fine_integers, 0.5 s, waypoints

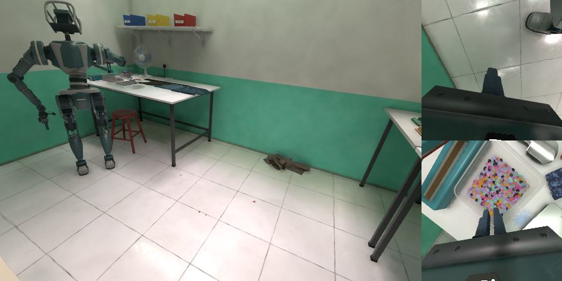R 615 -334 901, 32 -5 -95, -17 -99 0, 9. L 218 340 402, 0 0 -100, -100 -9 0, 0. Base. Camera -2149 -34 1233, 76 -49 -43, -52 -85 5
61462,-33423,90095,30639,-2561,5087,937,21828,33988,40229,-23144,21210,-30,0,0,0,0

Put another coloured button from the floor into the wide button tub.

65215,-35476,82213,30957,-2589,3408,913,21834,33983,40229,-23138,21208,-27,0,-1,0,0
